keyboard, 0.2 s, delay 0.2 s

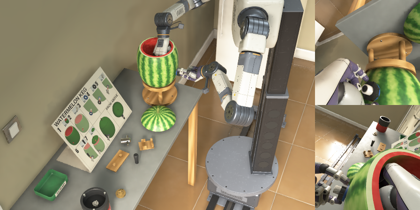R -4 1363 1656, 29 95 -8, -46 7 -89, 0, tips 17 38 124, 19 54 126, 6 45 63, -10 43 56, -22 41 51. L 50 1399 1633, -92 -1 39, -19 -87 -45, 31, tips 15 -15 124, 15 -79 125, 6 -43 74, -10 -39 64, -21 -39 58. Base. Camera 1593, -3 70 71, 100 5 0

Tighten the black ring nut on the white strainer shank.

L> f1 i20 e1 l10
